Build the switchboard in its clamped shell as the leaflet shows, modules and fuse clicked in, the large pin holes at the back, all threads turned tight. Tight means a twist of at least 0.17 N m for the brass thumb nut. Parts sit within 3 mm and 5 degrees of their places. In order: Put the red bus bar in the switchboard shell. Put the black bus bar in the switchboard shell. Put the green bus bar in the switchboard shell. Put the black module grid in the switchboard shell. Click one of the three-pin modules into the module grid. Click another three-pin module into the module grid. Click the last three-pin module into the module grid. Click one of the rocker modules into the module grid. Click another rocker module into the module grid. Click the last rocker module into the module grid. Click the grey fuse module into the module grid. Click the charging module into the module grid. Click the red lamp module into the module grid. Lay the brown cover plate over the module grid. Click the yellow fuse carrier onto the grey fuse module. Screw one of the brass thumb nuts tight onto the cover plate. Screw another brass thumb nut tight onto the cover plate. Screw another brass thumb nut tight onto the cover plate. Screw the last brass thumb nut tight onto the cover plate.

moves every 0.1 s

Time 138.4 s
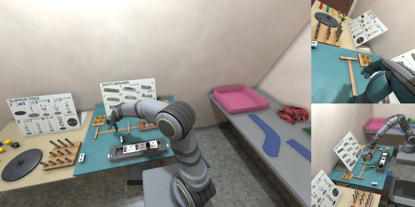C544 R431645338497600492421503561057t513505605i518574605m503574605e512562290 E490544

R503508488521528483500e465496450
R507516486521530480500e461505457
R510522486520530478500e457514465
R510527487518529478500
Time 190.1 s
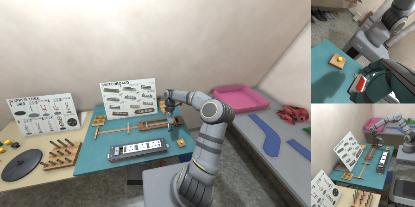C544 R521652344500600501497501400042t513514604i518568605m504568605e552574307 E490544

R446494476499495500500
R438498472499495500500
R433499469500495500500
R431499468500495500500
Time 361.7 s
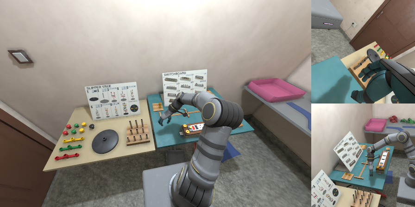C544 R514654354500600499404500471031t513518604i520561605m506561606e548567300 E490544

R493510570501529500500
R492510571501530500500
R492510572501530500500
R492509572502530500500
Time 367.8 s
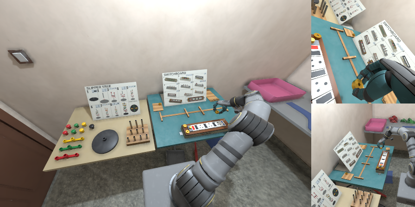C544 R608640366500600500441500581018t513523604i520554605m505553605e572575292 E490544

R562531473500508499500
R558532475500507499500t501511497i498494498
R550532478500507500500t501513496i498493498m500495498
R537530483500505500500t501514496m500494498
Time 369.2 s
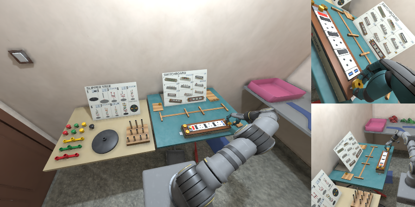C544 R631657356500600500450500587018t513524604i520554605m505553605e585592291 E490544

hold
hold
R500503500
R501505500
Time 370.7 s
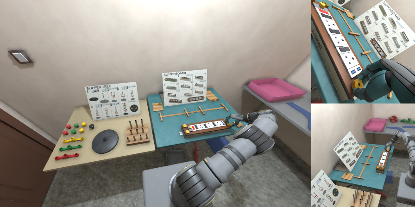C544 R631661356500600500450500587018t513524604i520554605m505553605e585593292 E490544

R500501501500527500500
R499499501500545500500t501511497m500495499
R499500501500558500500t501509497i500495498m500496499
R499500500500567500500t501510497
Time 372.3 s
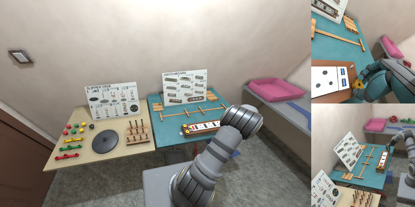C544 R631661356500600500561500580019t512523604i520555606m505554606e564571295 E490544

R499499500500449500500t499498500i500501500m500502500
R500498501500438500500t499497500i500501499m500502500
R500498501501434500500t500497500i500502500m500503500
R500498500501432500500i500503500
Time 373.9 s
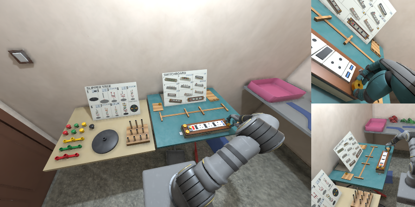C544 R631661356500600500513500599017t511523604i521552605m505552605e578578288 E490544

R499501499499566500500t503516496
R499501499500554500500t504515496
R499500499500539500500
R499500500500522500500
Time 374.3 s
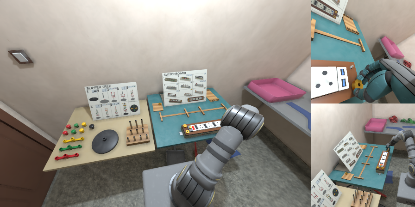C544 R631661356499600500567500574017t511524604i521553606m505553605e564571295 E490544

R499500500500509500500t502510497i498493498m500493497
R499500500500495500500t500503499i499498499m500497499
R499500500499483500500t500499500i500501500m500501500
R499500500499464500500t500499500i500501500m500501500e529506477
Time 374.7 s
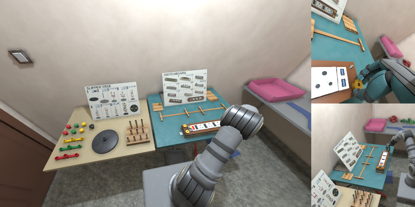C544 R631661356500600500562500579020t512523604i521555606m504555606e564571295 E490544

R499499501500448500500t499498500i500501500m500502500
R499499501501437500500t499497500i500501500m500502500
R500498501502432500500t499496500i500503500m500503500
R501498501501431500500
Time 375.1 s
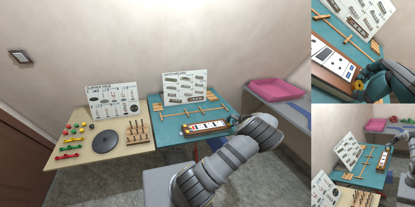C544 R631661356500600500495500600025t511520604i521557606m504558606e577578288 E490544

R501499500501433500500t502503500i499495499m501496499
R500501499500445500500t502505500i499493499m501494499
R500502498500461501500
R499502498500478501500t501499500i500499500m500495500
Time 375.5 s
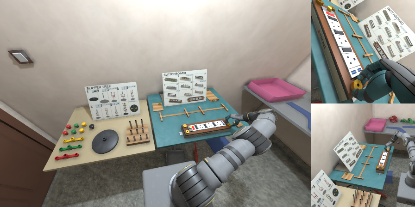C544 R631660356500600500440500580019t513522604i520554606m505553605e586597292 E490544

R499502499500491500500t500499500m500500501
R499501499500504500500t500506499i499496499m500498499
R499501499500517500500t501513497i499493498m500495497
R500500500500535500500t502517495i498491497m500493496
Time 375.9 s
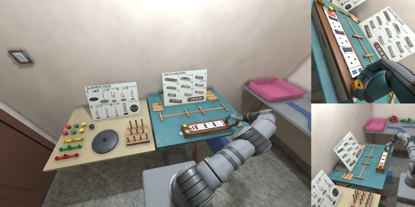C544 R631661356500600501445499584018t512523604i520553605m505553605e586597292 E490544

R499500500499552500500
R499500500499562500500t503513497i499492498m499494498
R499500499500567500500t502512497i499493498m499495499
R499500499500568500500t503513497
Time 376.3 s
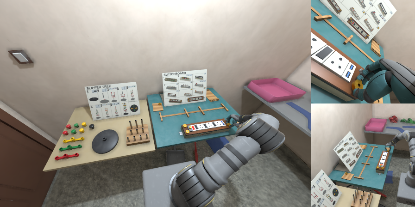C544 R631661356500600500514500599017t511523604i520552605m505552605e578579288 E490544

R499500499500566500500t503516496i499492498m500494498
R499500499500554500500i499491497m500493497
R499500500500538499500
R499500500500521499500i498490497m500492497
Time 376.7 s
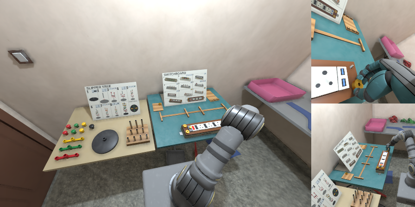C544 R631661356500600500567500574017t511524604i521553606m505553605e564571294 E490544

hold
R499500501
hold
R499500501
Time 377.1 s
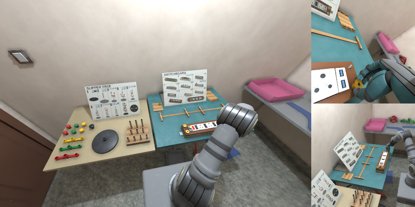C544 R631661356500600500570500571017t512524604i521553606m506553605e561571297 E490544

hold
R499500501500496501500t502507498i499495498m500496498
R499499500500489501500t500501500i501500500m500499500
R499499500499474500500t500499500i500501500m500501500
R499499500500456500500t500499500i500502500m500502500e535510473
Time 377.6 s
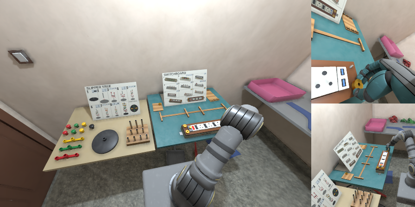C544 R631661356500600500562500579019t512523604i522555606m506554606e565571294 E490544

R499499501500442500500t500498500i499502500m500502500
R499498501501434500500t500497500i500502500m500502500
R500498501502431500500t500497500i500503500m500503500
R501498500502431500500
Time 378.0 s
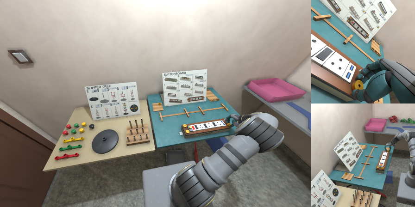C544 R631660356500600499495501600025t512520604i521558606m506557606e579580288 E490544

R501500499501439501500t501502500i499493500m500494500
R500501498500454500500t501501500i499493500m500494500
R499502498500471500500i499492499m500494499
R499502499500485500500t500501500i499497499m500498499
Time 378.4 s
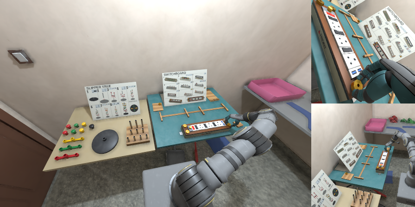C544 R631660356500600501439500580021t513521604i520553606m506554606e587598292 E490544

R500501499500498500500t501508498i499495498m500496498
R500501500499510500500t501514497i499493498m500493498
R500500500499526500500t501517495i499491497m499492497
R500500500500544500500
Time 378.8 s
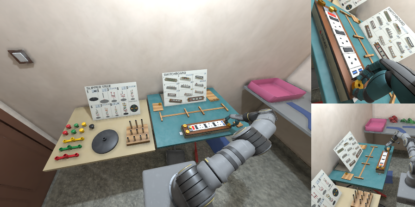C544 R631661356500600500445500583017t513523604i521552605m506553605e586595292 E490544

R500500500500559500500i498491497m499491496
R500500499500566500500
R500500499500568500500m500492497
R500501499499568500500
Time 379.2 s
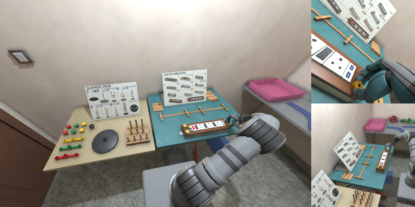C544 R631661356500600500514500599017t512523604i520551605m505552605e576577288 E490544

R500500498500560500500
R500500499500546500500
R500499499500529499500
R500500499500515499500
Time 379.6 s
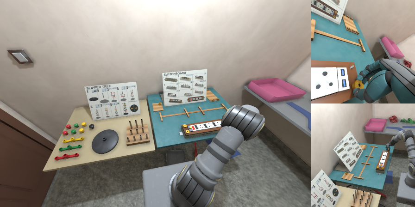C544 R631661356499600501567500574017t512523604i520552605m505553605e563571295 E490544

R499500499499502499500t501507498i499495498m500495498
R499499499499490500500t499500500i500499500m500499500
R499499499499473500500t500499500i500501500m500501500
R499499500499455500500t500498500i500501500m500501500
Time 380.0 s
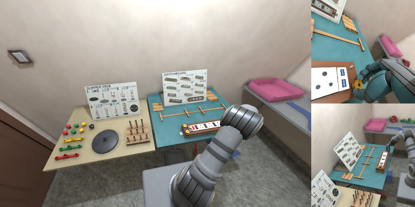C544 R631661356500600500562500578020t512523604i521554606m506555606e565571293 E490544

R500499500500441500500t500498500i500501500m500502500e544521474
R500498501501433500500t500497500i499501499m500502499
R500498501502431500500i499502499m500503499
R500499501501430500500t500499500
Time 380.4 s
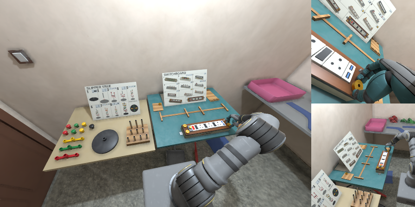C544 R631660356500600499496501600024t512520604i520556605m505557605e579579287 E490544

R501500499501438501500t501504501i500496500m500495500
R500502498500452501500i500496500m500495500
R500502498500470501500t501499500i500496500m500495500
R499502499500484500500i499500500m500495500
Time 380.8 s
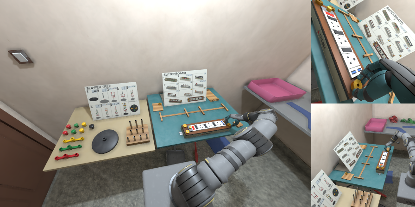C544 R631660356500600500440500580020t513522605i520554605m505554605e587598292 E490544

R499502499500497500500t500503499i500499500m500499500
R499501499500509500500t500510498i499496499m500497499
R500500499500525500500t501516496i499493498m500495497
R500500499500544500500t502518495i499491497m499492496
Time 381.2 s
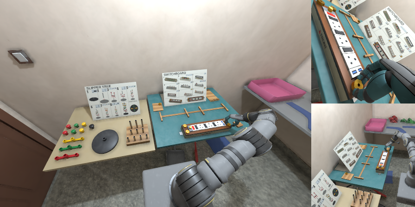C544 R631661356500600500445499584018t512523604i520554605m505553605e586596291 E490544

R499500500500558500500t502515496i499493498m499494497
R499500499500565500500t503516496i499492498m500494498
R498500499499567500500
R498500499499568500500
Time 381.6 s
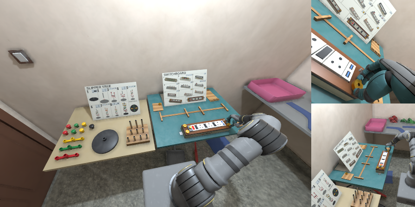C544 R631661356500600500513500599017t511524604i520553605m505552605e577577287 E490544

R498500500500560500500
R498500500501546500500
R499500501501529499500t505515496i498491497m499492497
R499500501500515500500
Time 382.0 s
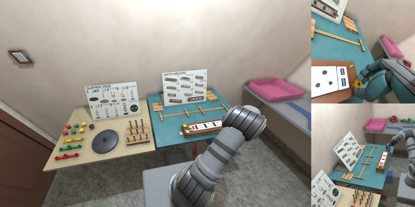C544 R631661356500600501567500574017t511525604i520554606m506553605e564571294 E490544

hold
R499500501499501500500
hold
Rt503510497i499492498m500495498
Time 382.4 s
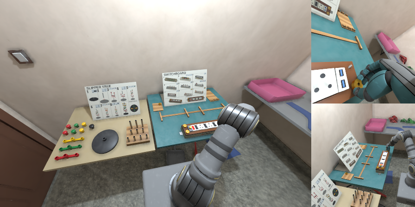C544 R631661356500600500571500571017t512525604i520554606m505552605e562571296 E490544

R499500501500499500500t503508498i499494498m500497498
R499500501500492500500t501503499i500498499m500499499
R498499501500482500500t500499500i500501500m500501500
R498499501499465500500i500501500
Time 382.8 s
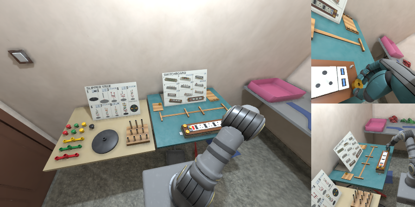C544 R631661356500600500561500579020t512523604i520556606m505554605e564571294 E490544

R499499501500450500500t500498500i500502500m500502500e539514473
R500498501501440500500t500498500i500502500m500502500
R500498501502436500500t500496500i500504500m500503500
R501498500501435500500m500503500
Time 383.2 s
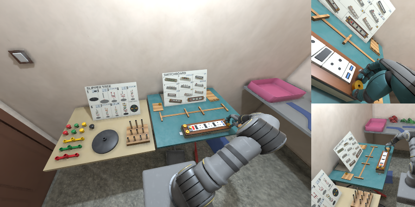C544 R631661356500600500497500600026t512520604i520559606m505557605e577578287 E490544

R501499499501437500500t500501500i500496500m501497500
R501501499500448500500t500501500i500494500m501495500
R500502498500463500500i500493500
R499502499500479500500i500493500m500495500
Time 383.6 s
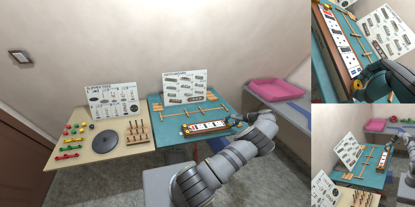C544 R631661356500600501443500582021t512520604i520554606m506554606e586595291 E490544

R499502499500492500500i500493500m500499500
R500501500500505500500t501506499i499496499m500497499
R500500500499517500500t501512497i498495497m500494497
R500500500499535500500t502517495i498493496m499492496
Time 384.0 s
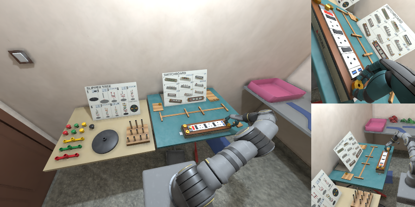C544 R631661356500600500449500586018t513522604i520552605m506553605e587595291 E490544

R500500500500550500500i498492497
R500499499500561500500t501510498i499495499m499495498
R500499499500564500500t500511497i499494498m500494498
R500500499500565500500t500513497
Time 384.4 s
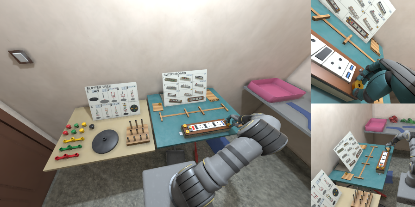C544 R631661356500600500515500599017t512523604i520551605m505553605e578578287 E490544

R500500499499563500500t501515496i499493497m500492497
R500500499500552500500
R500499499500537499500t502513496
R500499499500521499500
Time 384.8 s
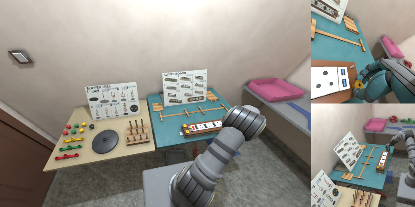C544 R631661356500600500566500575017t512524604i521552605m505554605e565571294 E490544

R500499499500508499500t501510497i499494498m500493497
R500499499500495500500t500503499i499498499m500498499
R500498500499483500500t499499500i500501500m500501500
R499498500499466500500t499498500m500501500
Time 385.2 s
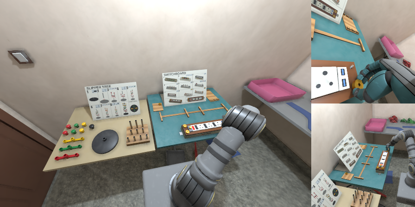C544 R631661356500600500562500579020t513523604i521554605m505555606e565571294 E490544

R499498500500450500500t499498500i500501500m500502500
R500498501501439500500t499498500i500501500m500502500e543526476
R501498501501435500500t500498500i500502500m500502500
R500498501501433500500t500499500
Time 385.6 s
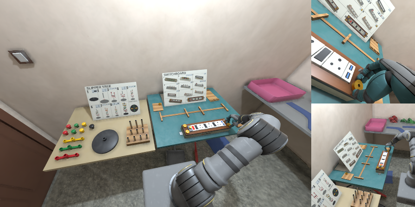C544 R631660356500600499499501600024t512521604i521556605m505558606e578577287 E490544

R500499500501435500500t501502501i499497500m500496500
R501501498501447501500t501500501i499495500m500494500
R500502498500462501500i499494500
R499502498500478501500t500499500i500494500m500494500
